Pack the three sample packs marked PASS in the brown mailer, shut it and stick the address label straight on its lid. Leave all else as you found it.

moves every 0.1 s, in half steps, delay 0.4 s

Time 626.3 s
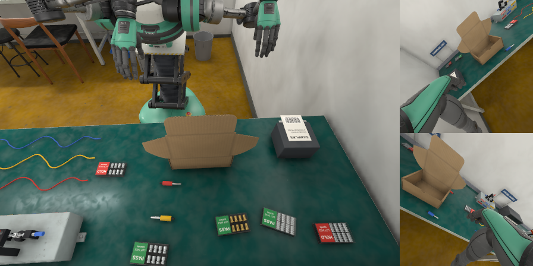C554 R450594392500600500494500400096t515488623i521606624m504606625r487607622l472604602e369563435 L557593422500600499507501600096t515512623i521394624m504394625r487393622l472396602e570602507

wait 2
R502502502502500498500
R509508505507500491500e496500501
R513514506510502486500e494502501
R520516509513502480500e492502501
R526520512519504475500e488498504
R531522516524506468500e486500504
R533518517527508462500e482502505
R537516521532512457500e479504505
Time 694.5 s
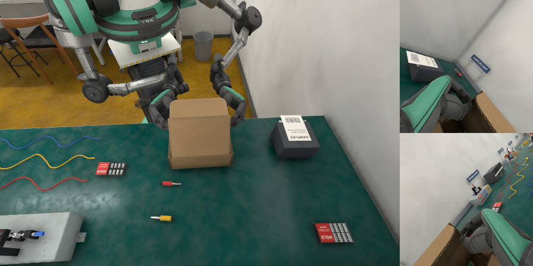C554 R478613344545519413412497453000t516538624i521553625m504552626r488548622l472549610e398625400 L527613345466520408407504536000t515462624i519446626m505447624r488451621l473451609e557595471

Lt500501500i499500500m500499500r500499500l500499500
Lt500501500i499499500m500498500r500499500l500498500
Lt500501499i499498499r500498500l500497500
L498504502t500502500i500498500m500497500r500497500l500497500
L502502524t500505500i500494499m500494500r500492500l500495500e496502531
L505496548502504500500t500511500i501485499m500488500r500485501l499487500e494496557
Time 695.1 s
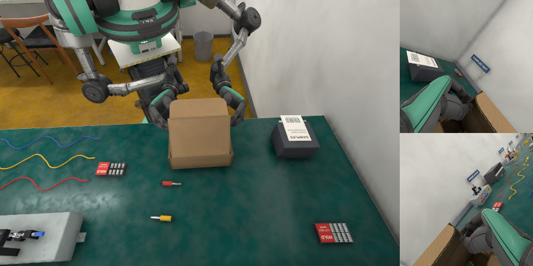C554 R478613344545519413412497453000t516538624i521553625m504552626r488548622l472549610e398625400 L527613345465520408407503536002t515463624i519445627m505446625r488451621l473450609e556596472

L513488551509510493500t500515500i502482497m500486500r499479501l499482501e507474562
L521476535518518485500t500517500i502482498m500483500r500480500l499479501e521452547
L523472519521524481500t500514500i501489500m499486500r500489500l500483500e531438530
L522472511523526480500t500508500i501496501r500492499l501488499e533428515
Rt499520492r501497499 L521474505523526480500r500495500
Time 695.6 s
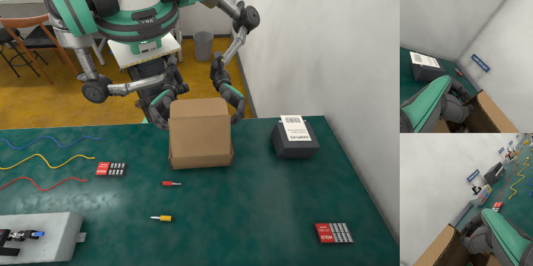C554 R478614344546519413412497453000t515537624i521552625m504551626r488548622l472549610e398625400 L526613350464521409407503538017t515469624i519436626m505438625r488441621l473442609e556596478

L519474503523526480500
L518476499523524480500r500499500
L513474494523524480500
L508476489523524480500
L508478487525524480500
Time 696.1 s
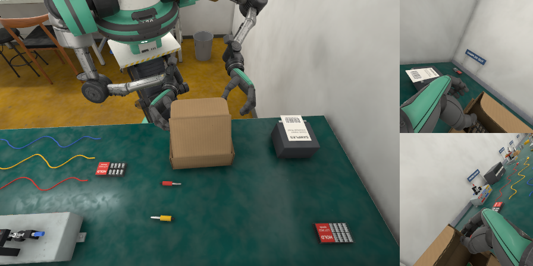C554 R478614344546519413412497453000t515537624i521552625m504551626r488548622l472549610e398625400 L531607357452544424418508557053t515487624i521419625m504419625r487419622l472417609e563579485

L504478483525524480500
L501478480525524480500
L498480476525526480500
L496482474525526480500
L492482473523524480500
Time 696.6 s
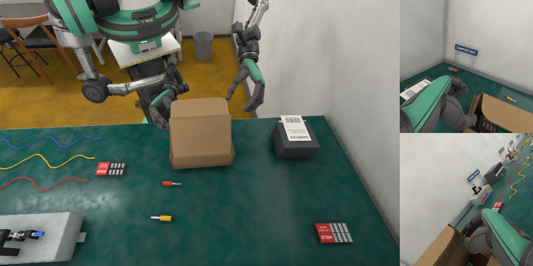C554 R478614344546519413412497453000t515537624i521552625m504551626r488548622l472549610e398625400 L534601356448567446433508574053t515488624i521419625m504419625r487419622l473416609e567567481

L488482471523524480500
L482484472523524480500
L478486475523524480500
L472490476523522480500
L464494477523522480500
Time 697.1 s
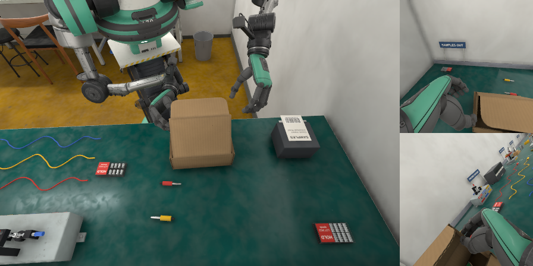C554 R478614344546519413412497453000t515537624i521552625m504551626r488548622l472549610e398625400 L534597350453584475452499588053t515488624i521419625m504419625r487419622l473416609e568565466

L456496478523524480500
L448498479523524480500
L441502482523524480500
L435504483523524480500
L431508486523524480500e448474423
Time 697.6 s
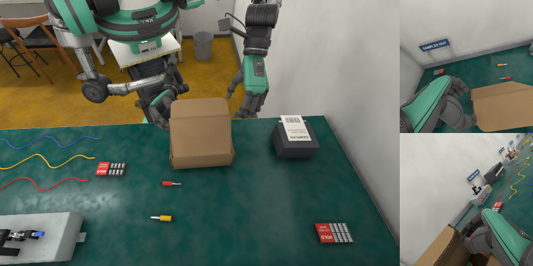C554 R478614344546519413412497453000t515537624i521552625m504551626r488548622l472549610e398625400 L527594345466594504471486595053t515488624i521419625m504419625r487419622l473416609e565561445

L430512488522522483500
L443522496518518485500
L458532504513514490500
L479534509
L494530511502502498500
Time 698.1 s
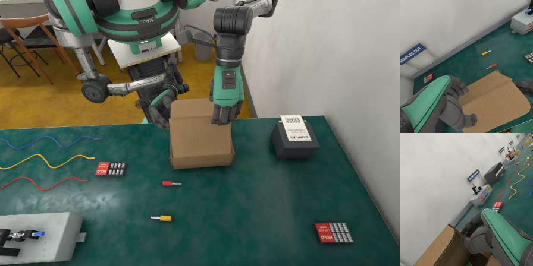C554 R478614344546519413412497453000t515537624i521552625m504551626r488548622l472549610e398625400 L512595341487594530489468594053t515488624i521419625m504419625r487419622l473416609e553555424

L501516508
Rt501520492i499491496m500492495r500496498 Lm500500501
hold
hold
Rt501511497i500496499m501496499r501498499
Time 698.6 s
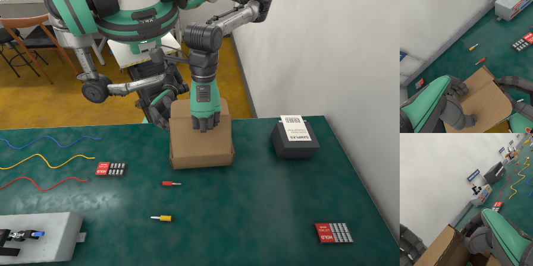C554 R478614344546520413412497453000t514537624i521551625m504551626r488548622l472549610e398625400 L503602342498591540495460591053t515488624i521419625m504419624r487419622l473416609e547556417

R504500499t501500500i500500501m501500500r501500500
Rt500499500i500501500m500501500r500501500l500501500 Lm501499502
Rt500499500i500502500m500502500r500502500l500502500
Rt500499500i500503500m500502500r500503500l500503500
R502500502t500498500i500503500m500503500r500503500l500504500
R499500522t500493499i500512500m500513500r500510500l500510500
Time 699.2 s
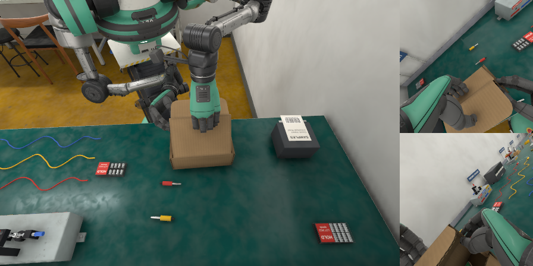C554 R478614344546520413412497453001t514535625i521552626m503551626r488548622l472549610e398625400 L503602343499592540495460592053t515488624i521419625m504419625r487419622l473416609e547556417

R496500545i500514499m501514499r500516501l500513500
R495500561t501496500i500508500m501509500r500512500l500509500 Lm499499500
R493502566i500501500m501502500l501507500e496508553
R494502555m500499500r500502499l500504500e495506551
R496500541
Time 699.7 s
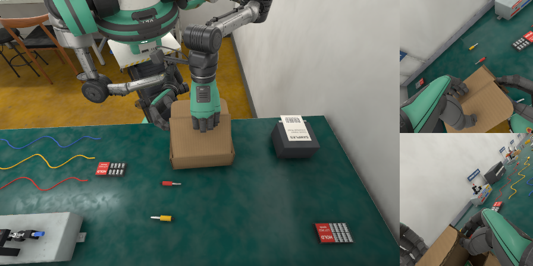C554 R479614346547520414412497452011t514532624i521558626m503557626r488553622l472555610e397625401 L503602343499592540495460591053t515488624i521419625m505419626r487419622l473416609e547556417

R499498522 Lm500501500
hold
hold
hold
R467500499500498502500t500506500i500495500m500495500r500496500l500494500e465498507 L501504504492498501500t500495500i500505500m500506500r500505500l500505500
